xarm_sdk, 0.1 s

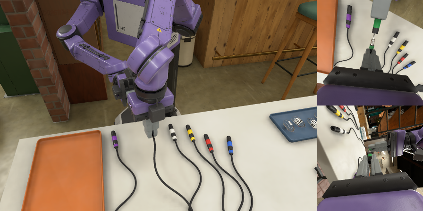R 533 329 84, 56 83 0, 0 0 100, 13. L 587 411 91, 0 0 -100, -83 56 0, 4. Camera 898 625 524, -63 -39 -67, -54 84 1
right.set_servo_cartesian([533.4, 329.1, 84.0, 90.0, -0.1, 146.0])
right.set_gripper_position(113)
left.set_servo_cartesian([586.7, 410.5, 90.6, -179.8, -0.2, -123.8])
left.set_gripper_position(37)

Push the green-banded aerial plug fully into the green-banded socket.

right.set_servo_cartesian([533.1, 328.9, 84.2, 90.0, -0.1, 146.0])
right.set_gripper_position(0)
left.set_servo_cartesian([579.0, 400.6, 91.3, -179.9, -0.2, -123.8])
left.set_gripper_position(0)
